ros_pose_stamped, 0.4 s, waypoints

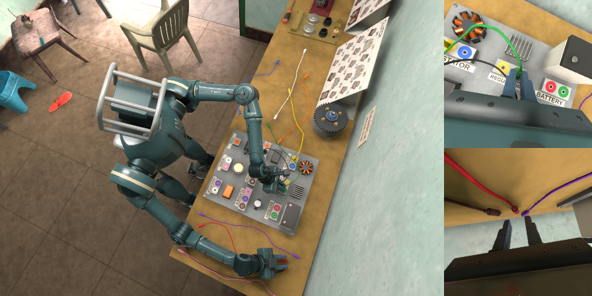R 714 -253 36, 74 35 -57, -42 91 1, 27. L 606 34 70, 56 9 -83, 16 -99 1, 10. Base. Camera 555 -267 1231, -22 30 -93, 91 39 -9
right_pose: {position: {x: 0.7139, y: -0.2533, z: 0.0363}, orientation: {x: -0.190, y: 0.866, z: 0.105, w: 0.450}}
right_gripper: {position: 0.0271}
left_pose: {position: {x: 0.6059, y: 0.0342, z: 0.0703}, orientation: {x: -0.952, y: -0.079, z: -0.294, w: 0.020}}
left_gripper: {position: 0.0101}
base: {forward: 0.0000, left: 0.0000, turn_left: 0.000}

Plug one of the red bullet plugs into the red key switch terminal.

right_pose: {position: {x: 0.7127, y: -0.2540, z: 0.0254}, orientation: {x: -0.186, y: 0.867, z: 0.103, w: 0.451}}
right_gripper: {position: 0.0201}
left_pose: {position: {x: 0.6068, y: 0.0325, z: 0.0608}, orientation: {x: -0.951, y: -0.079, z: -0.299, w: 0.023}}
left_gripper: {position: 0.0004}
base: {forward: 0.0000, left: 0.0001, turn_left: 0.000}
